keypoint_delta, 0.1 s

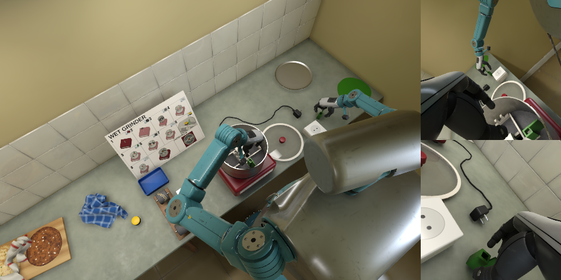R 513 1236 757, 0 100 0, -80 0 60, 24, tips 15 19 124, 16 74 125, 6 43 74. L 104 968 441, 1 100 0, -83 1 -56, 21, tips 15 -22 125, 15 -72 126, 7 -44 74. Base. Camera 1289, -6 89 44, 100 7 0

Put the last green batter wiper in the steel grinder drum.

R499514500505499498498499504t500500500i500500500m500499500 Lt500500500i500500500m500500500 B500500500
